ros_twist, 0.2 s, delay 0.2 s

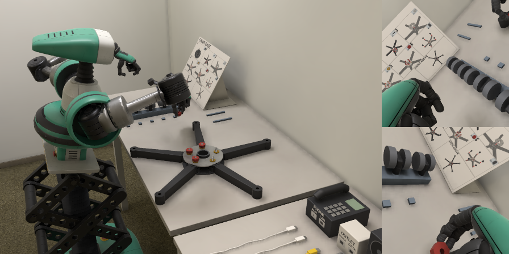R 497 135 93, -1 2 -100, 76 65 1, 21, tips 15 29 124, 24 66 125, 7 64 125, -10 43 56, -22 42 51. L 356 462 182, 1 1 -100, -97 26 -1, 21, tips 17 -22 107, 17 -72 108, 7 -44 75, -9 -40 66, -22 -39 60. Base. Camera -85 -1573 954, 31 83 -46, 93 -37 -3

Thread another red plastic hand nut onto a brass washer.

right_twist: {linear: {x: 0.001, y: -0.021, z: 0.064}, angular: {x: 0.00, y: 0.00, z: 0.17}}
right_gripper: {position: 0.006}
right_thumb: {thumb_x: 0.000, thumb_y: 0.000, thumb_z: 0.000}
right_index: {index_x: 0.000, index_y: 0.000, index_z: 0.000}
right_middle: {middle_x: 0.000, middle_y: 0.000, middle_z: 0.000}
right_ring: {ring_x: 0.000, ring_y: 0.000, ring_z: 0.000}
right_little: {little_x: 0.000, little_y: 0.000, little_z: 0.000}
left_twist: {linear: {x: 0.000, y: 0.000, z: 0.000}, angular: {x: 0.00, y: 0.00, z: 0.00}}
left_gripper: {position: 0.021}
left_thumb: {thumb_x: 0.000, thumb_y: 0.000, thumb_z: 0.000}
left_index: {index_x: 0.000, index_y: 0.000, index_z: 0.000}
left_middle: {middle_x: 0.000, middle_y: 0.000, middle_z: 0.000}
left_ring: {ring_x: 0.000, ring_y: 0.000, ring_z: 0.000}
left_little: {little_x: 0.000, little_y: 0.000, little_z: 0.000}
cmd_vel: {linear: {x: 0.000, y: 0.000}, angular: {z: 0.00}}
